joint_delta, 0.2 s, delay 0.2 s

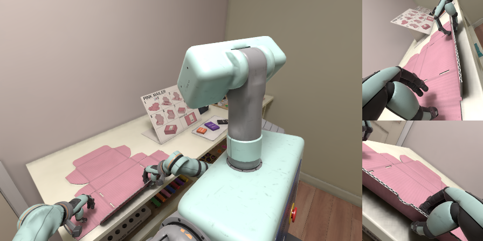R joints 26 18 -40 128 29 -110 93, 430 -41 27, 17 20 -96, 98 -4 17, 8, tips 13 28 104, 18 50 105, 4 48 105. L joints 34 62 -30 112 93 -55 -2, 484 192 44, 12 -17 -98, -55 81 -20, 31, tips 13 -17 104, 18 -61 106, 3 -61 105. Torso joints 218. Base. Camera -26 303 632, 55 -69 -47, -78 -62 0

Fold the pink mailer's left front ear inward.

R512505504477501524494496t500501500i500493500m499501500 L228578645621533666340500t501501500i500500500m500500501 B500500500
